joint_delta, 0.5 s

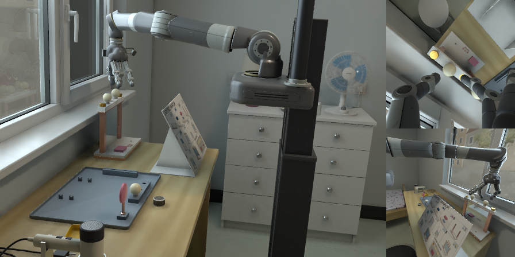R joints 3 81 -79 49 43 106 147, 725 -339 314, 1 -1 -100, -63 78 -1, 47, tips 0 -36 176, 30 124 157, 0 34 178, -30 124 157. Torso joints 903. Base. Camera 85 1724 653, 12 -96 -25, -99 -14 5

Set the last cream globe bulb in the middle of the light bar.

R301432502779589380362501t500499500i500500500m500500500r500500500 B500500500
